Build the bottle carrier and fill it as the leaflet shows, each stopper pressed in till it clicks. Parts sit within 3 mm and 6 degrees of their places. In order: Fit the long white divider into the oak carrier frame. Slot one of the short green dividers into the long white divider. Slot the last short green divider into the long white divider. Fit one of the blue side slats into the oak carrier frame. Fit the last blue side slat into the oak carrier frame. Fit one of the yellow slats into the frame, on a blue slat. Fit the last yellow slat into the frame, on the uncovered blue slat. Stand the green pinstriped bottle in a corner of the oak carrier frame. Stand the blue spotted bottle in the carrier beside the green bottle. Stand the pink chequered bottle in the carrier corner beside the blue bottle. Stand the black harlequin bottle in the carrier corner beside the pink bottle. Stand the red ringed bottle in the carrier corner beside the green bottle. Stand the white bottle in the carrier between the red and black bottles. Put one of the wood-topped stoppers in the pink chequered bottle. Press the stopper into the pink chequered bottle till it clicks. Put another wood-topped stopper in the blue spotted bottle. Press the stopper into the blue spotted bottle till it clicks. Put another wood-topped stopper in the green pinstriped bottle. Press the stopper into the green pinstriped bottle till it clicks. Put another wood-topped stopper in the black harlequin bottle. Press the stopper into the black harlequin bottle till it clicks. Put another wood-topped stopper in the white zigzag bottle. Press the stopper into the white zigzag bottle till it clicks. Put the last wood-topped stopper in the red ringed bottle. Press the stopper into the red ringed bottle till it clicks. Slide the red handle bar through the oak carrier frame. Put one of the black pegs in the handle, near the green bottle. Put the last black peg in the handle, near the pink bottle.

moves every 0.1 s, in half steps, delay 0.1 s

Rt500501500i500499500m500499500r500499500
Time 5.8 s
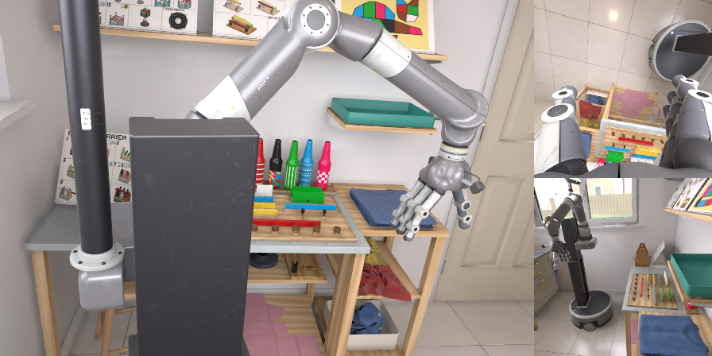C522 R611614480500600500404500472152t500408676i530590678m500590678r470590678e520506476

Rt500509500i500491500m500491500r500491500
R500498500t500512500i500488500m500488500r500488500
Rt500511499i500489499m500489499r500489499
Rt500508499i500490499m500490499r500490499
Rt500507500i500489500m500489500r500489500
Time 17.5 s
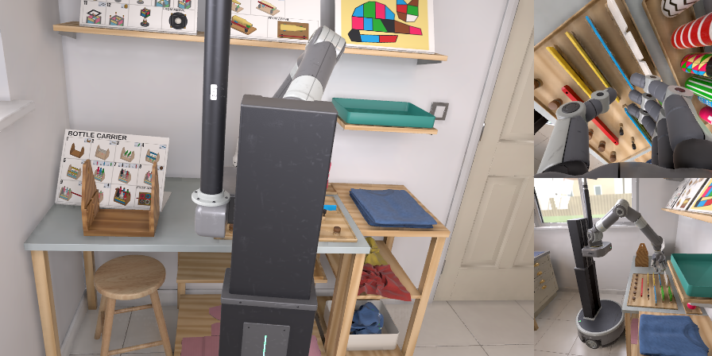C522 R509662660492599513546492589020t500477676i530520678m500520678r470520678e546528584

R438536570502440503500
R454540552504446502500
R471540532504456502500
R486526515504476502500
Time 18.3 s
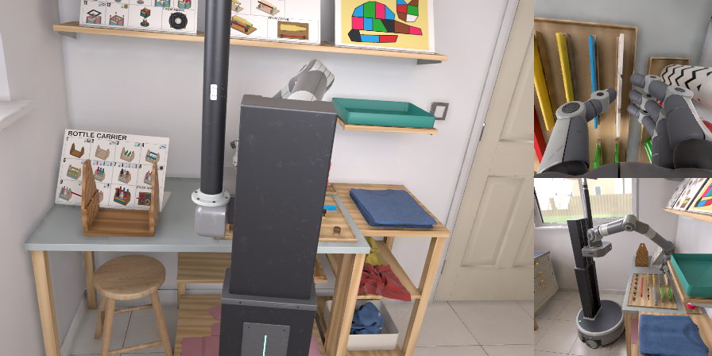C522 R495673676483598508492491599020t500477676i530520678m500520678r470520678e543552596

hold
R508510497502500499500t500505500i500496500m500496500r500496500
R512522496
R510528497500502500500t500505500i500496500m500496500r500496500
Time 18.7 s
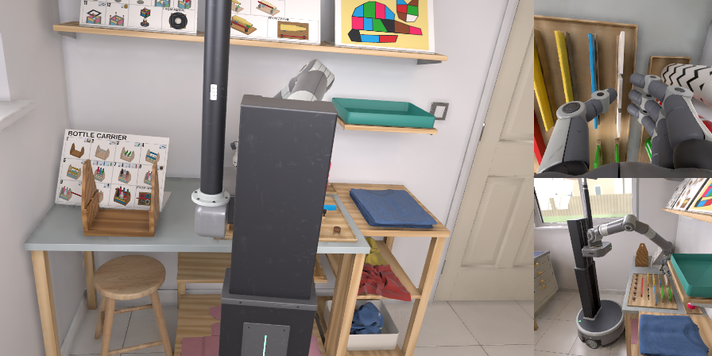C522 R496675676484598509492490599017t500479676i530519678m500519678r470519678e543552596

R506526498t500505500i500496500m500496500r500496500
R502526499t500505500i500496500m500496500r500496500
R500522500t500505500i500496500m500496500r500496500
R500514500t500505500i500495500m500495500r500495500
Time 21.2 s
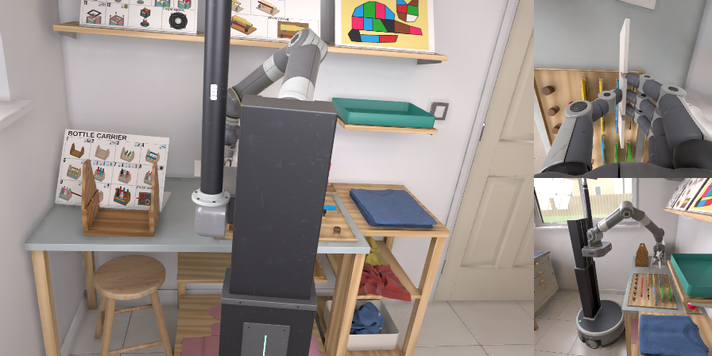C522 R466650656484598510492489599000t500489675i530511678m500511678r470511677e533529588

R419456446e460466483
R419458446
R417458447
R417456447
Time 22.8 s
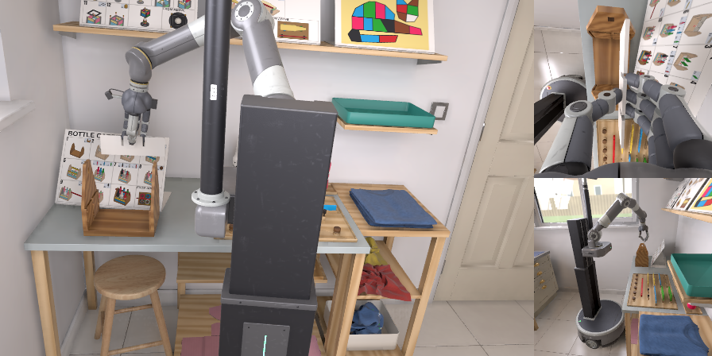C522 R391616608484598508492490599000t500489675i530511678m500511678r470511677e491511572

R463522475e468516504
R486522491
R497510500
Ri500483493m500483493
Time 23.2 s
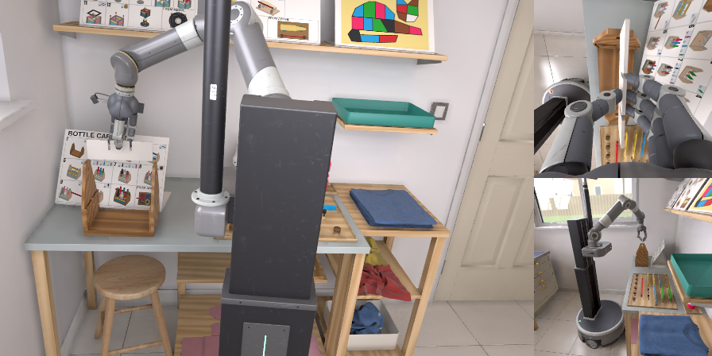C522 R384619604484598508492490599000t500489675i530511678m500511678r470511677e484514572

hold
hold
R502504496
R502510493503500500500
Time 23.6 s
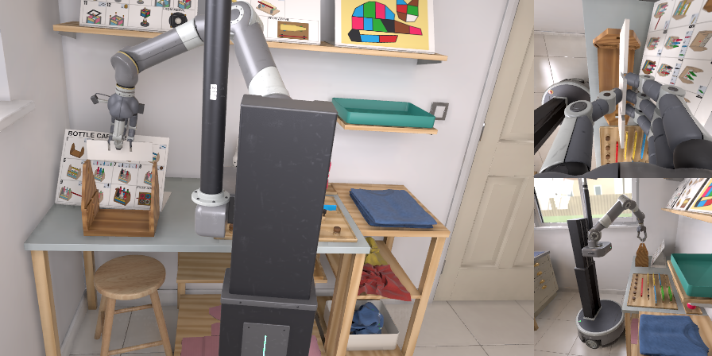C522 R384619604484598508492490599000t500489675i530511678m500511678r470511677e484514573

R501518494
R500524497
R501542502
R501560502
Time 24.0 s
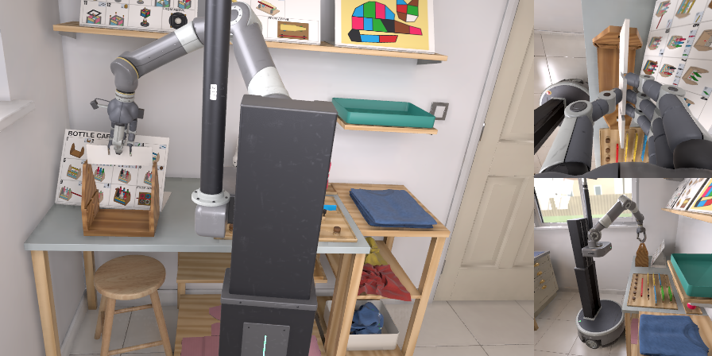C522 R384624603483598510492489599000t500489675i530511678m500511678r470511677e483515573

R500576500
R502582499e480536520
R502584499e480540523
R501580502e477538520
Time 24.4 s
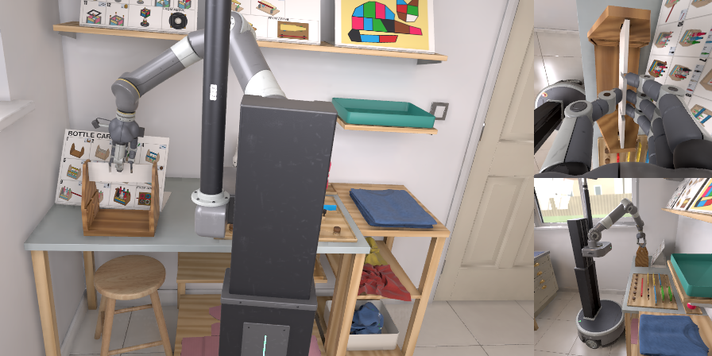C522 R384642603484598509492489599000t500489675i530511678m500511678r470511677e479522577

R500566500e480530513
R502550499e486524508
R502534499e490518507
R502528499e491514504
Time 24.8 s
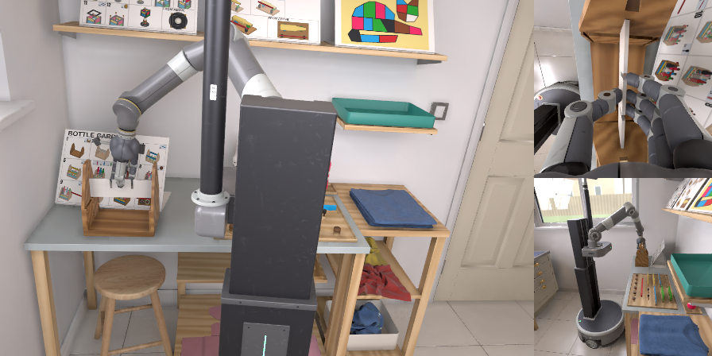C522 R384656603484598509492489599000t500489675i530511678m500511678r470511677e474529580

R500530500e489516506
R500540500t500527485m500482492e488522507
R500560500t500528484i500484493m500484493e480534510
R500586500e474546512
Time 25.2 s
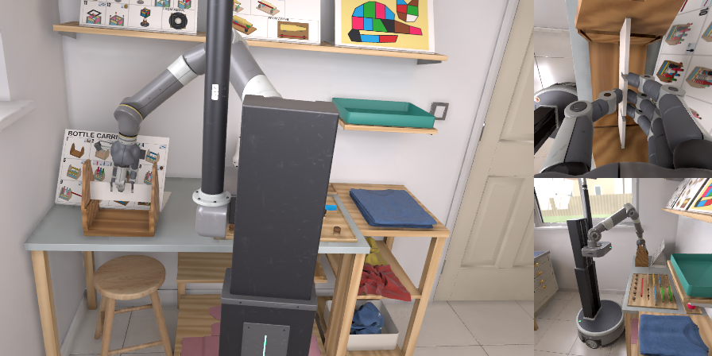C522 R384660603482598510492488599000t500490674i530512678m500512678r470512678e473531581

R501588502e474550512
R504576502e477544510
R506562501e482536509
R505550504e489528508
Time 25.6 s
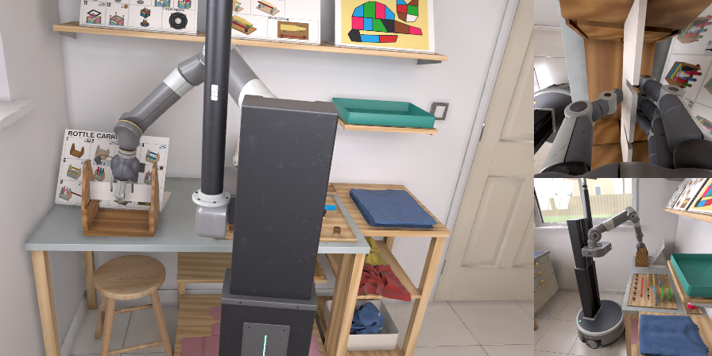C522 R384672602483598510491488599000t500490674i530513678m500513678r470512678e469539583

R505534504e495520506
R501504502t500518490i500494498m500483493r500496499
R500496497
Rt500515491i500500501m500481493r500500501
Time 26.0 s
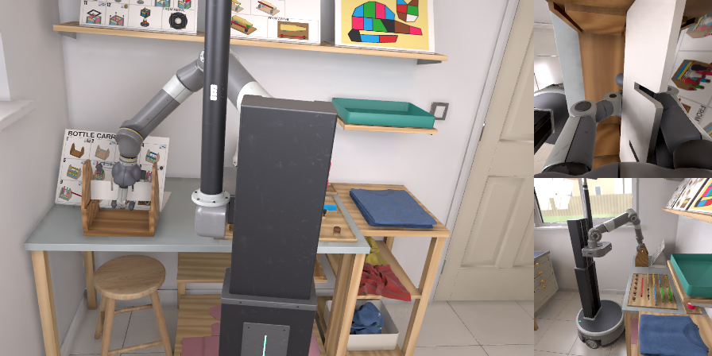C522 R385678603483598510492489599000t500500670i530497672m500515678r470496671e467543584

Rt500511494i500502502m500482494r500502502
Rt500510495m500482494r500503502
hold
Rt500511494r500500501
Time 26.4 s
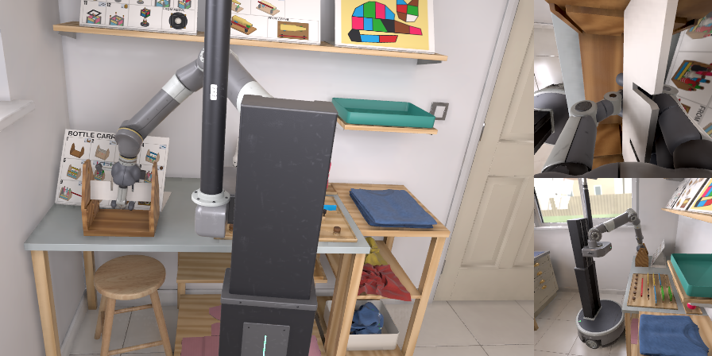C522 R384678603484598510492489599000t500499672i530498673m500515680r470498673e467543584

Rt500508495i500503501m500485494r500502501
Rt500493500i500514503m500496497r500513503
Rt500478503i500521503m500509498r500521503
Rt500474504i500521503m500511499r500527504
Rt500476504i500520502m500514500r500520502
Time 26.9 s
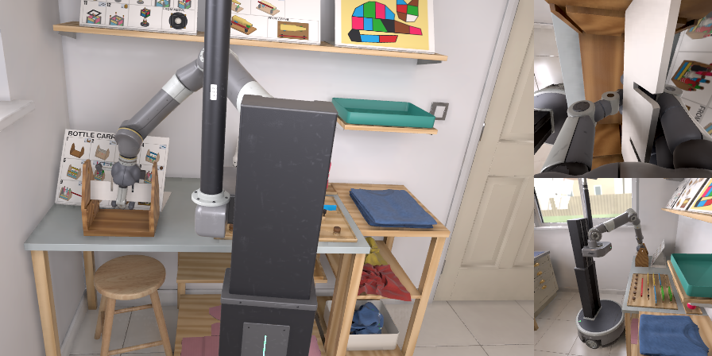C522 R384678603483598510492489599000t500493672i530508676m500515678r470508676e467543584

Rt500485502
Rr500505500
hold
hold
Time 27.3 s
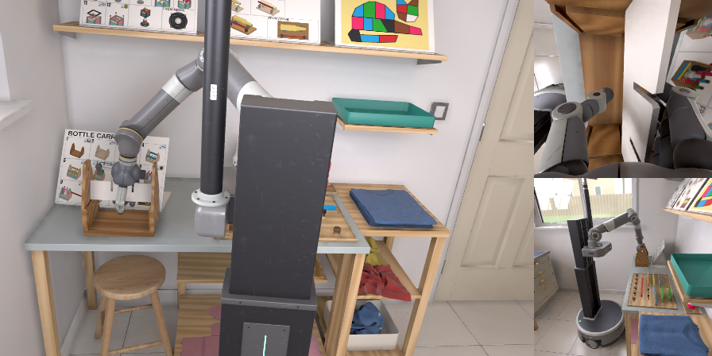C522 R384678603483598510492489599034t500471676i530527678m500528678r470528678e467543584

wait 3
R500498500
hold
hold
R502498499
R502496499503500500500
